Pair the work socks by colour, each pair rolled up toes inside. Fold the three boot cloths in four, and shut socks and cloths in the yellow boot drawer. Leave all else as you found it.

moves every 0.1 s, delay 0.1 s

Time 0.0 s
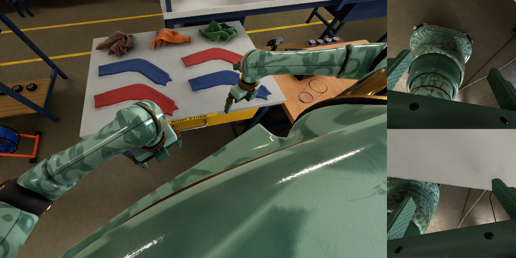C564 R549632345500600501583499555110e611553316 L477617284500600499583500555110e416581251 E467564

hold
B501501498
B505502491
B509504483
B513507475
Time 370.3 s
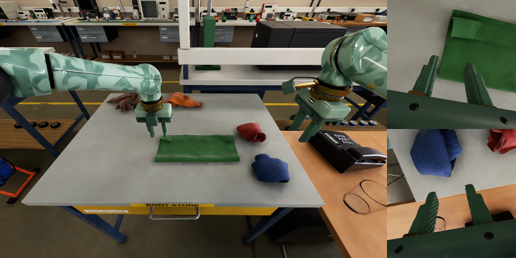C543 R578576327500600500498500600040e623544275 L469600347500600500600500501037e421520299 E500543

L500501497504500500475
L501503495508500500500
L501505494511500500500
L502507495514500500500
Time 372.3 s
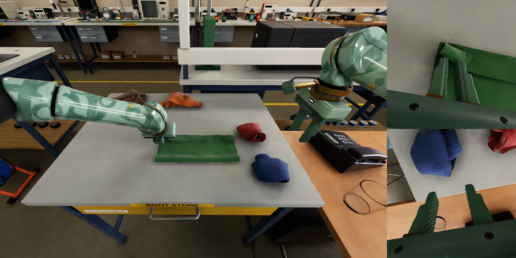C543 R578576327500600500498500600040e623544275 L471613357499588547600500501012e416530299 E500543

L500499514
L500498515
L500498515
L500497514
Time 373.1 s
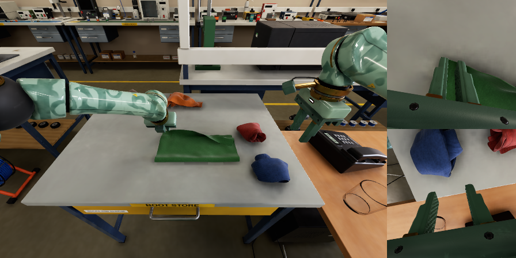C543 R578576327500600500498500600040e623544275 L471609368500588547600500501012e420531300 E500543

L500488500
L500492499
L499495499
hold
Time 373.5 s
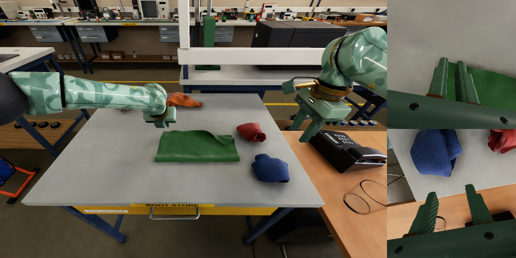C543 R578576327500600500498500600040e623544275 L471605369500588547600500501012e419529300 E500543

hold
hold
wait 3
L504499498501503500488e501497500
L508498495502507499500
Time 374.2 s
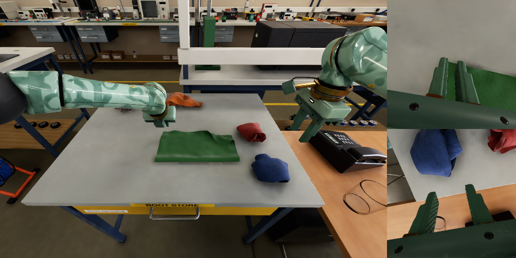C543 R578576327500600500498500600040e623544275 L471605368500588548600500500008e419528300 E500543

L512498492502511498500
L514498491503514498500
L515499491503515499500
L516499491503515498500
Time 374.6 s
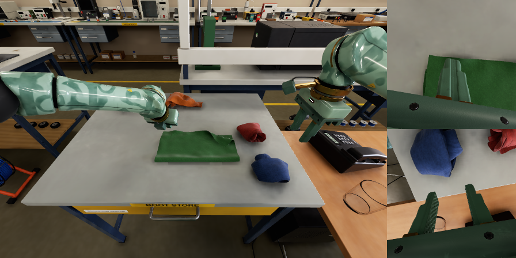C543 R578576327500600500498500600040e623544275 L477604365512586550598498480000e416529299 E500543

L517498491503515498500
L517498491504515498500
L517499492504515498500
L518499493503515498500
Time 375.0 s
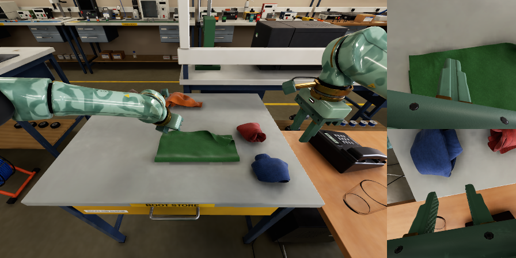C543 R578576327500600500498500600040e623544275 L484604362524583550592497461000e414530298 E500543

L519499493503515498500
L519499493503515498500e502502501
L519501494503515498500
L520503494503514498500
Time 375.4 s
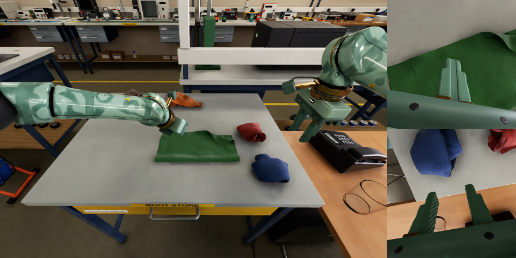C543 R578576327500600500498500600040e623544275 L493604359539580547579497439000e414533298 E500543

L520506494503513498500
L520506495503513498500
L519507495503513498500
L519508496503512499500
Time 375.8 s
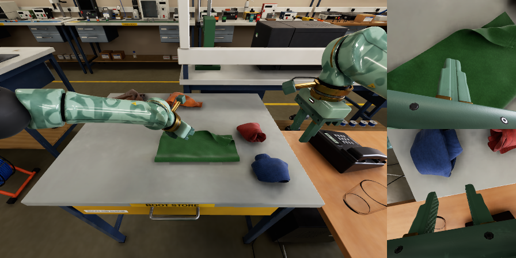C543 R578576327500600500498500600040e623544275 L501606357548577542567498426000e416536299 E500543

L519509497503511499500
L518509498502510498500
L517510501501506499500
L515509505501502500500
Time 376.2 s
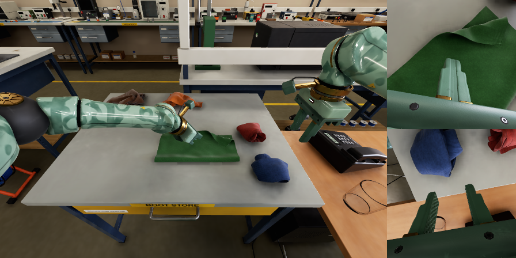C543 R578576327500600500498500600040e623544275 L510611356556575536554500416000e422542301 E500543

L515507507
L517503509
L517500509
L517499509
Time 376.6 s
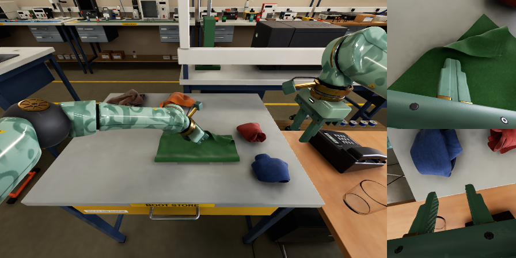C543 R578576327500600500498500600040e623544275 L517613360556574536554500416000e430546302 E500543

L518499509e521503502
L518499508e521503501
L518498507e521504500
L518499506e521505500
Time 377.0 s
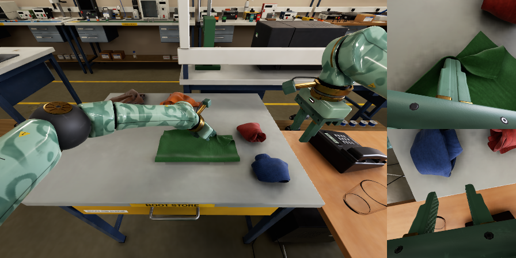C543 R578576327500600500498500600040e623544275 L525613364556575536554500416000e439548303 E500543

L519499506
L519499506
L519498507
L518498507
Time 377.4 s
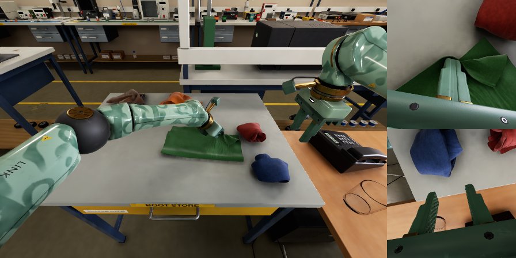C543 R578576327500600500498500600040e623544275 L533613367556575536554500416000e449550302 E500543

L519499507
L518498507
L514494505
L510488503
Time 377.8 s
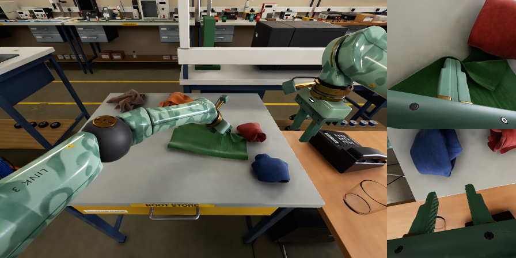C543 R578576327500600500498500600040e623544275 L541612370556574536554500416000e460553300 E500543

L505483501
L501481500
L499484500
L499489500
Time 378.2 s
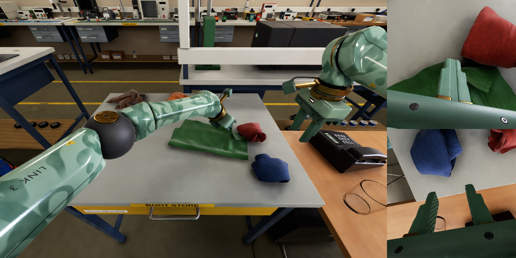C543 R578576327500600500498500600040e623544275 L542605370556574536554501416000e460549301 E500543

L500494499
hold
hold
hold
R498499501500500500525 L492494497500501498540
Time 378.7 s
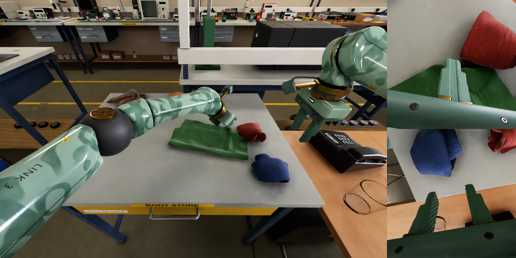C543 R578576327500600500498500600040e623544275 L542603370556574536554500416000e460549301 E500543

R496500502 L482489493501502497540e466486507
R493500503 L471484489502502496540
R492500503 L465481484502503496517
R491500504 L462480482502503495500
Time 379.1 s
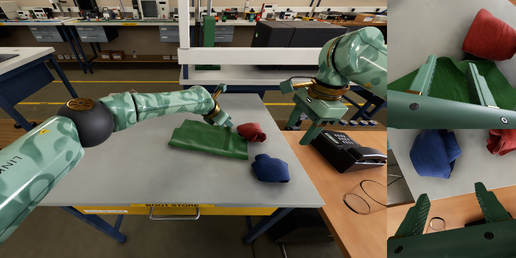C543 R576576329500600500498500600065e621544277 L533599367560571537552500415050e441542304 E500543

R490501505 L461481482502503495500
R489502506 L461482482502504495500
R489502507500501500500 L461482482502504495500
R489502507 L460484481502503495500e450497484
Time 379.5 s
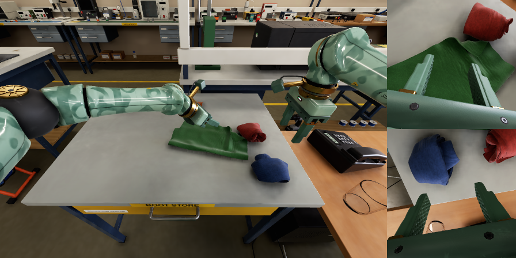C543 R572577331500600500499500600065e618544281 L516590359567565536548499412050e417538300 E500543

R488502507 L461485481502503495500e453499481
R486504508 L461486481502504495500e455502478
R485506509 L460486481502504495500
R485508510 L460487480502503495500
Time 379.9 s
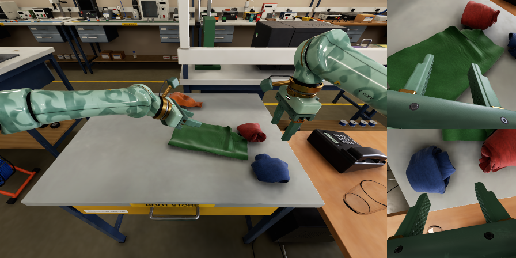C543 R567578334500600500499500600065e615545284 L501585353572559536545499411050e402537293 E500543

R484509510 L461487480502503495500
R483509511 L461488480502503495500
R483510511 L461489479502503496500
R481512512 L460489479502503495500
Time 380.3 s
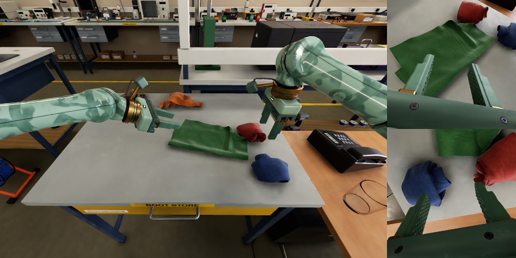C543 R559583340500600500499500600065e606549290 L482579343578552535541499409050e382542276 E500543

R481513513 L460490479502504495500
R480514513 L460491479502504495500
R480514513 L462491479502503496500
R484511510 L469493483501502497500
